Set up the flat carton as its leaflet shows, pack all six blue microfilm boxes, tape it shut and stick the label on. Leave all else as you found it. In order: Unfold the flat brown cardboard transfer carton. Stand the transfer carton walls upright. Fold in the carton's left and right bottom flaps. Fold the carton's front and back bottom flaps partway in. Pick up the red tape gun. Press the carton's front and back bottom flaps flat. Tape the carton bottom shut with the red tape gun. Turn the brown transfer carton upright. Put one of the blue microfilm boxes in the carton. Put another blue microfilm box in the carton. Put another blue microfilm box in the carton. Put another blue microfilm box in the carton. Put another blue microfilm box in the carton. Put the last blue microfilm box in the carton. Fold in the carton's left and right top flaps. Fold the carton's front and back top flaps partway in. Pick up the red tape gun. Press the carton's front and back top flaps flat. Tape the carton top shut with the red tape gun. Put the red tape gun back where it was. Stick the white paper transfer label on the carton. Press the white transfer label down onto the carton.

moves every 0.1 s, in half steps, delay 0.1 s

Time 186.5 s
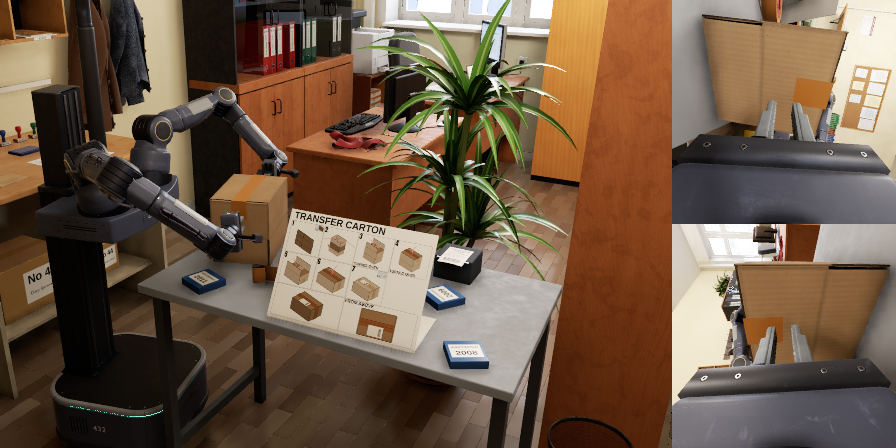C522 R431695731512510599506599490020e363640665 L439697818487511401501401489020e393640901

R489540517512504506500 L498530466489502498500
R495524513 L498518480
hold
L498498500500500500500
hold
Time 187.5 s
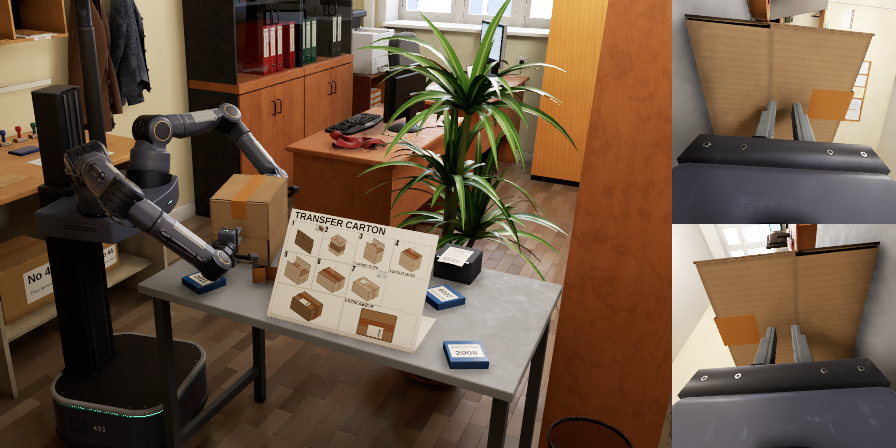C522 R429704736514500599500600500020e364651666 L439704809487500401500400500020e396653899

R500498516 L496498482
R499498513 L495498487
R498498509 L496498491
R498494511 L495494489
R498476511 L496476491
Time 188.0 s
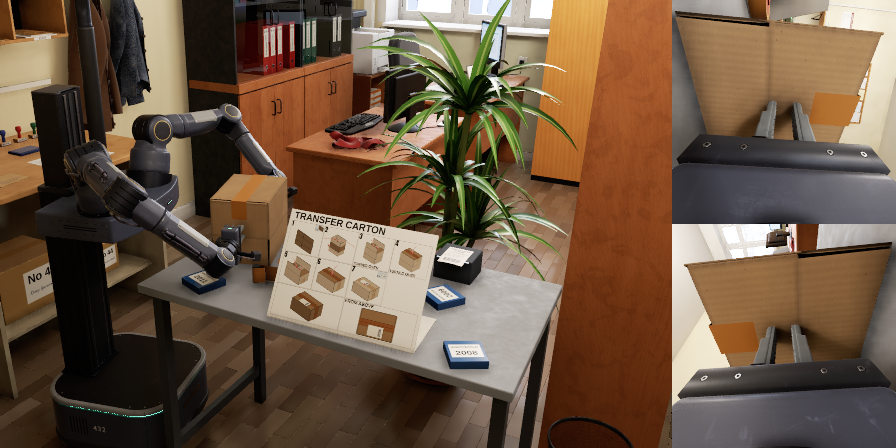C522 R430703739513500599500600500020e366651667 L438703806488500401500400500020e396653899

R497454513 L498454490
R493440516500502500500 L500440492500504500500
R489438517501504504500 L503438493499506504500
R491460514504502526500 L500458492502506526500
R495484513510500553500 L498482490508502554500
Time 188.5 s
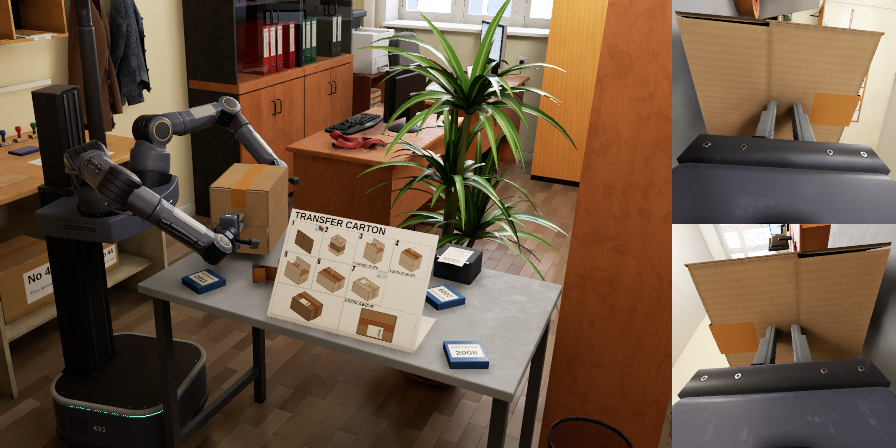C522 R430694740516501599499600500020e362642665 L439694806486500401501400500020e396645899

R498494511514498581500 L498494490512500581500
R496496511518498596500 L495496489514500597500
R496496511518498605500 L495496489516500605500
R496496511518498607500 L496498491518500607500
R499496513520500604500 L496498491516502607500
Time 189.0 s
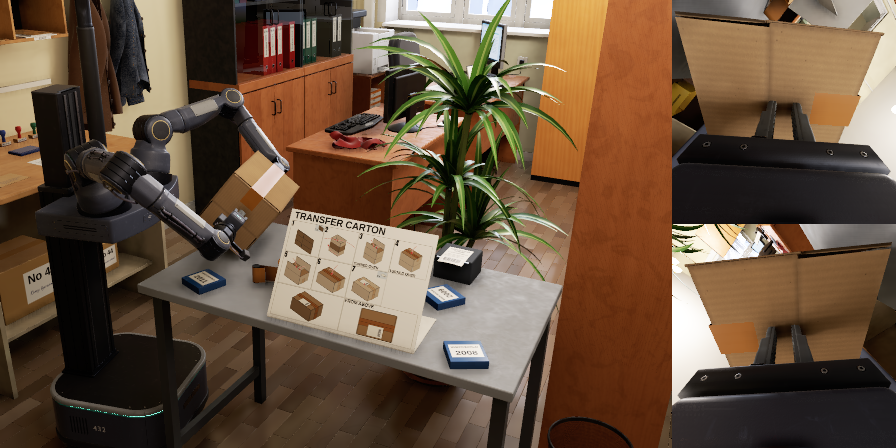C522 R429691740517501599437577510020e367634669 L439691806485500401563423490020e401636893

R499496513520500606500 L496498491516500607500
R498496511520498606500 L495496489518500605500e518478471
R498496511520500608500 L495496489518502609500e518482471
R498496511520500604500 L495498489516502605500
R498494511518500607500 L493496489516500607500
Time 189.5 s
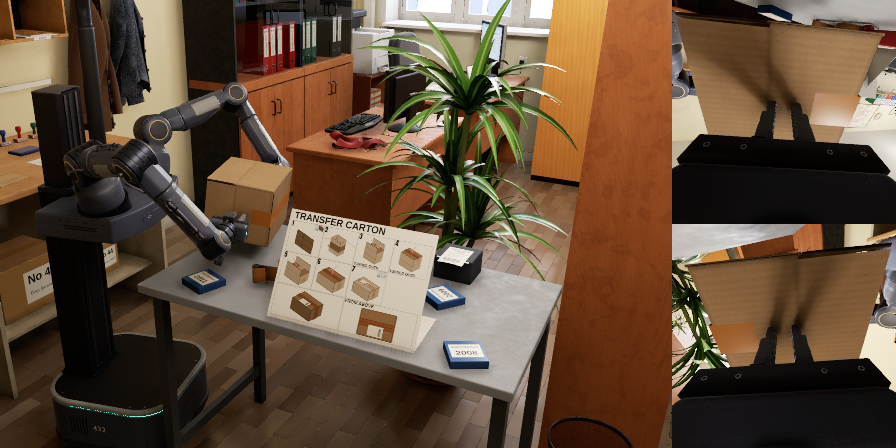C522 R429691740516501599404476516020e372628675 L440691806485500401596524485020e405629886

R501494512518500607500 L493496489518502605500
R501496512519502602500 L494496491517502603500
R500498510517502595500 L495498489515502595500
R498500511514502581500 L495500489512502579500
R499518513510502561500 L496518491509504559500
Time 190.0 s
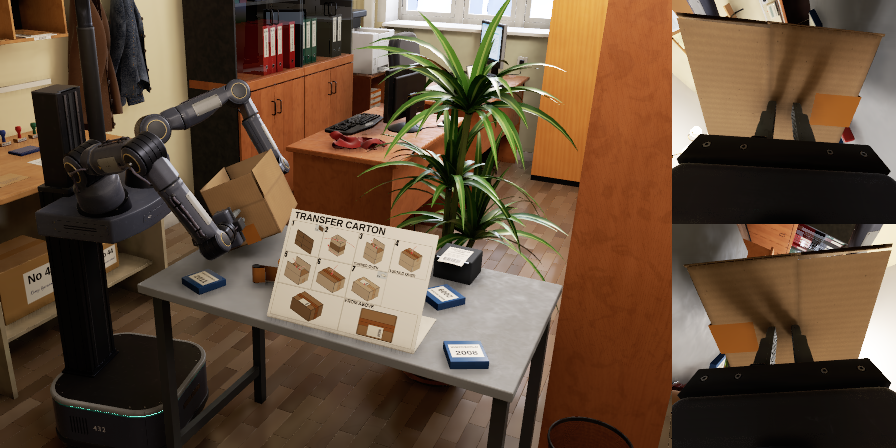C522 R429691740516500599459409507020e377625681 L440691806485500401541591494020e409624879

R497538513508502543500 L498538490505504542500
R495558513505504521500 L500556490503506522500
R495568513502506508500 L500566490
R497556513 L498554490500504502500
R499536513 L494534491
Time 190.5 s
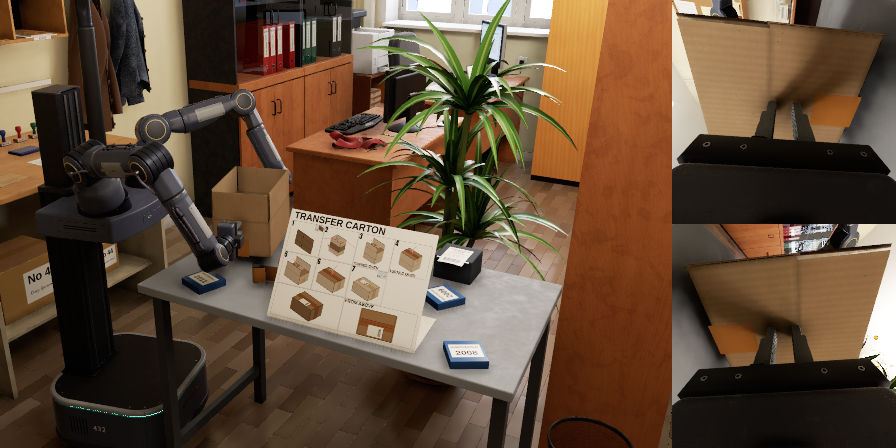C522 R428703741518500598500400500020e381633682 L441703806483500402500600500020e414634875

R499518513 L494518491
R500508510 L493508489
R500506508 L496504491
R499506504 L497504495
R496504493 L497504505500502500500
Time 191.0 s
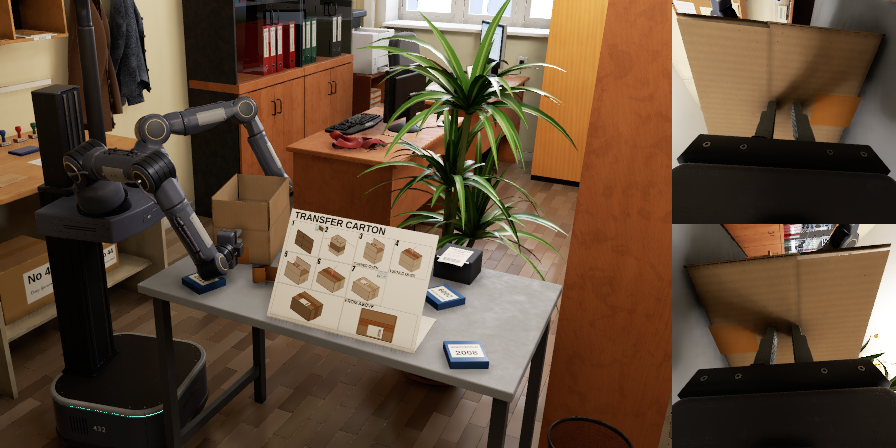C522 R428708741519500598500400500020e382638682 L441708807482500402500600500020e415639874

R494502483 L500502516
R496498484 L500498516
R496498493
hold
hold
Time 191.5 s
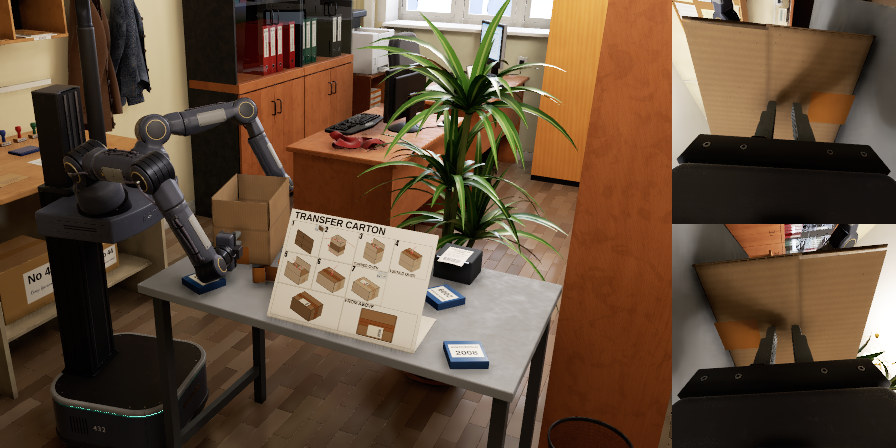C522 R428709739519500598501400500020e381638681 L441709809481500402500600500020e415640875

hold
hold
L500498502
hold
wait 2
R497482495 L499474506
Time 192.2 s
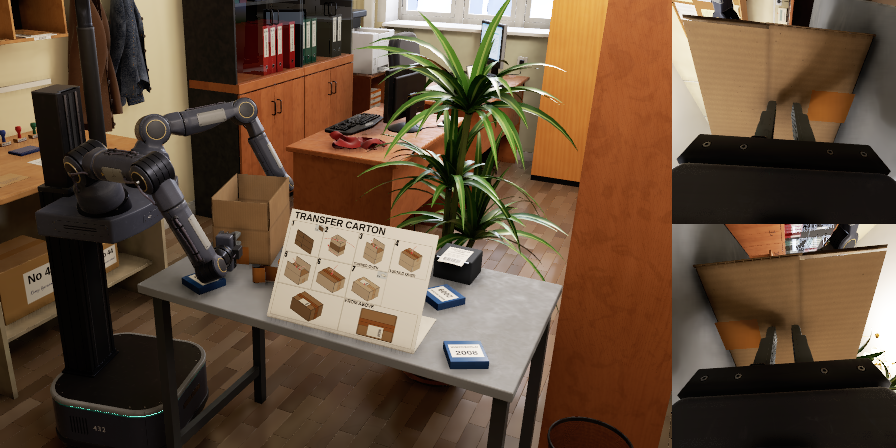C522 R428709738519500598501400500020e381638681 L441709809481500402500600500020e415640875

R495464489500500500540 L499448515
R492454483500500498540 L495422522499504496500
R489452478499498496540 L484410522498508492500
R483448471497496497540 L468420513496516484500
R476450466495496495540 L450442505495522479500
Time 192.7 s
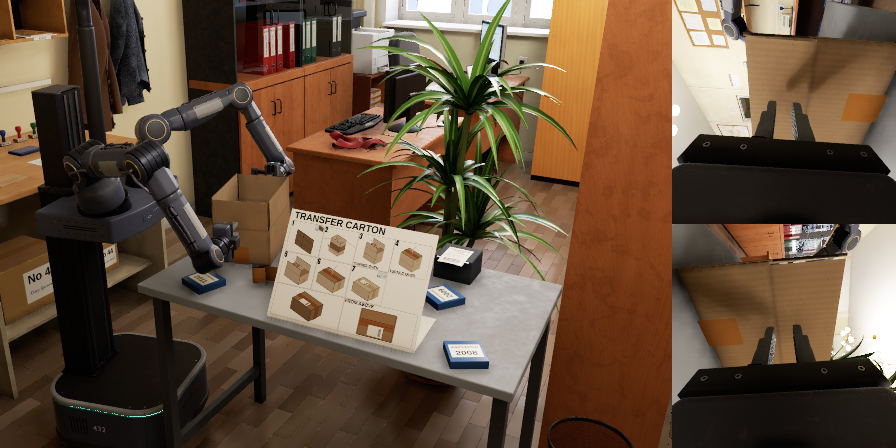C522 R426698734518501598499400501031e378630680 L439691814477500403504600499020e411627877

R464466459492492492540 L443456503494526475500
R450488452491488488540 L443464503494526475500
R446500451488488484540 L448470504495526477500
R443504449488488484529 L446474504494526475500
R442506452488486484500 L446476508494526475500
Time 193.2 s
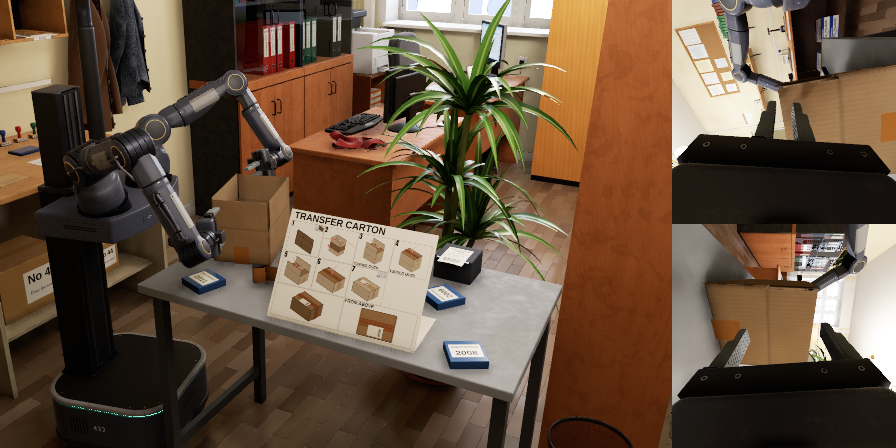C522 R414693722510509599488401510103e371621677 L425681815455503411526596491020e407616876

R443508449486486485500 L451478509494526475500
R443506449486486485500 L455480510495526477500e486478501
R444506451488486484500 L456482514495526477500
R446508451489486486500 L458484516494526475500
R445508449487486487500 L460486515494526475500
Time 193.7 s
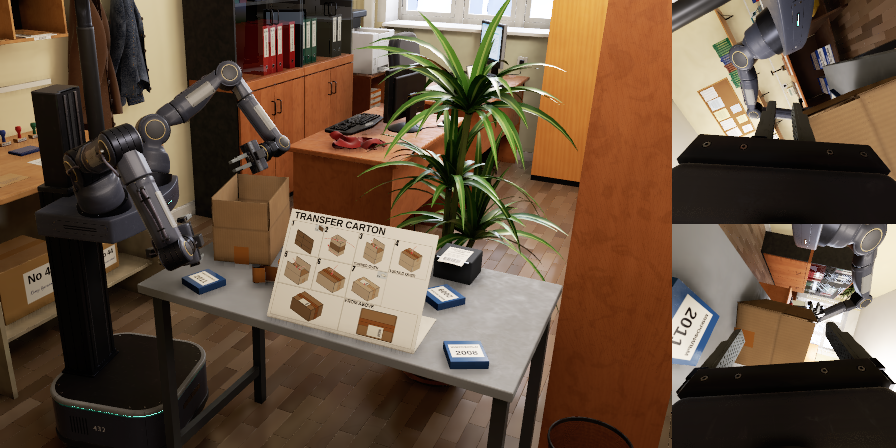C522 R399695708500520598472406519110e364618673 L412676818436512424544587477020e402608876

R443508449486486485500 L463488517494526475500
R444508451486488485500 L468490520495526477500
R443508449486488485500 L470490521495526477500
R445508449488486484500 L474492520494526475500
R445508449486486485500 L476494520494526475500
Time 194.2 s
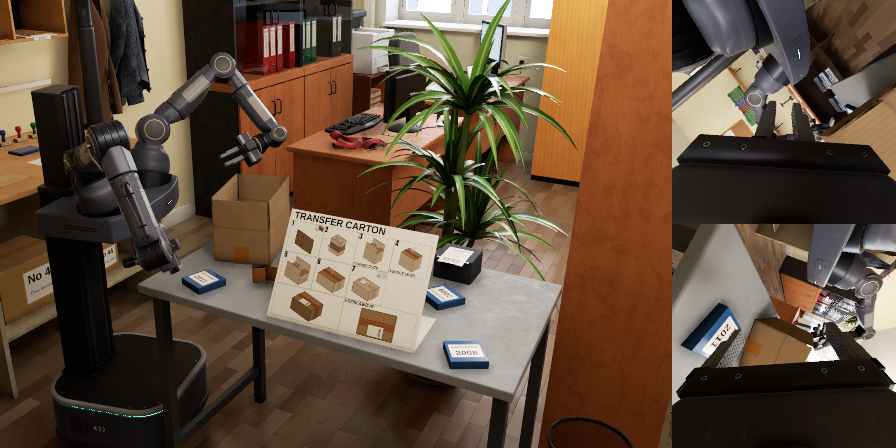C522 R384698693492533594456414526110e358614670 L403673823424525440555573460020e398601874

R446508451486486485500 L480494519495524477500
R443508449486486485500 L484496522494526475500
R443508449486486485500 L486496522496526474500
R445508449487488487500 L490496521496526474500
R445510449487488487500e471498488 L495498522494526475500
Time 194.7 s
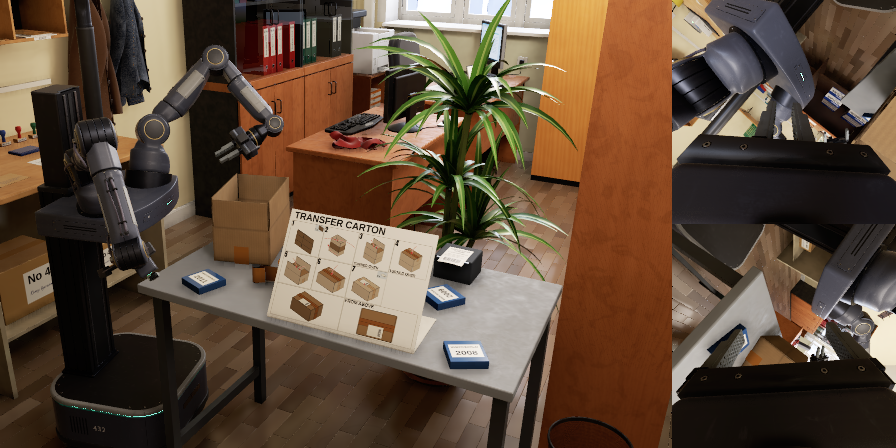C522 R369700679486546588440426530110e351612668 L399672828420542458559557443020e393594873

R447510448486486485500 L499498521495526477500
R447508448488486484500 L500498518495526477500
R445506449488486484500 L504498518494524475500
R445508449486486485500 L508496519494524475500
R448508450487488487500 L512496518494526475500
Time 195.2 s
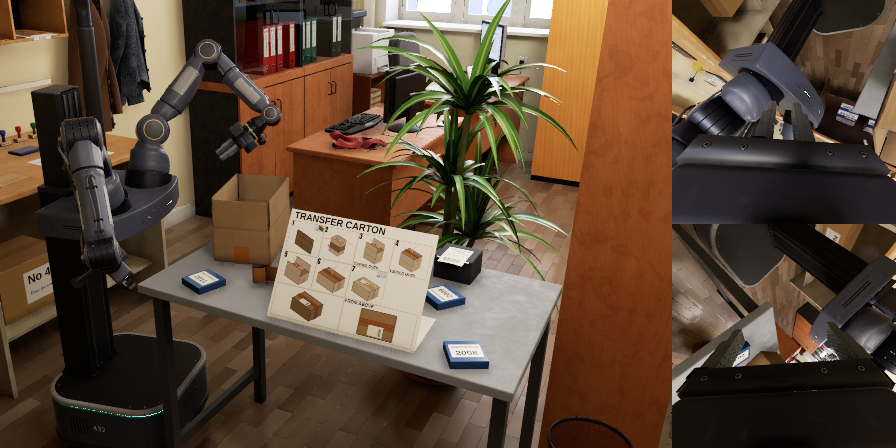C522 R354703664483559579426439529110e343611666 L399671833424559475555539426020e387589871

R447508448487488487500 L514496515494526475500
R447508448486486485500 L517494513495524477500
R447508448486486485500 L521494512495524477500
R447506448486488485500 L525494511496526474500
R448506450486488485500 L527492508496526474500
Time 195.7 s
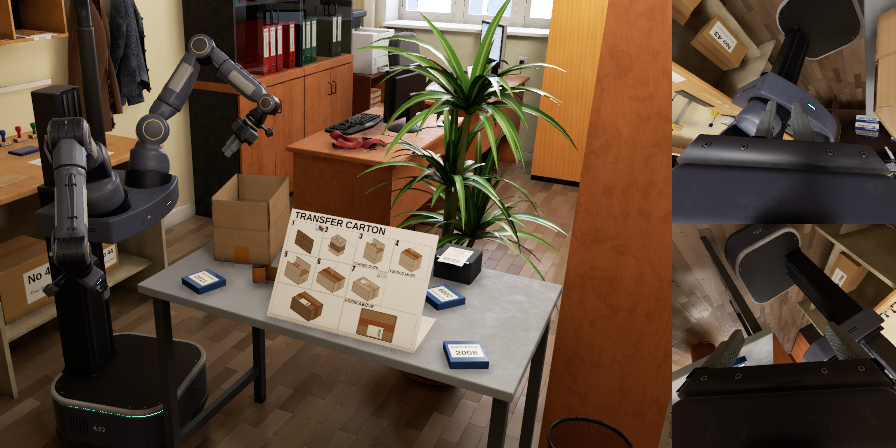C522 R340706649483570569415454526110e336610664 L405670837435575489542523412020e382584870

R447506448486486485500 L528490508494526475500
R449508448486486485500 L530490506494524475500
R447508448486488485500 L533486503494524475500e484492502
R447508448486488485500 L534484498494526475500
R450506450487486487500 L536484498494526475500
